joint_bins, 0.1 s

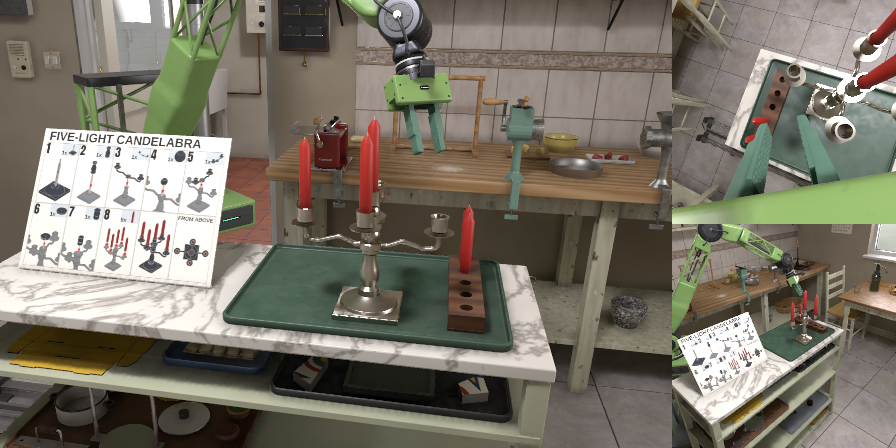R joints -13 26 97 -25 35 -132, 906 132 272, 45 -15 -88, -31 -95 0, 34. Torso joints 572. Base. Camera 1585 -669 511, -71 61 -34, 65 76 1

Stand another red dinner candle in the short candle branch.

124 132 127 124 127 134 83 128 128 128 128
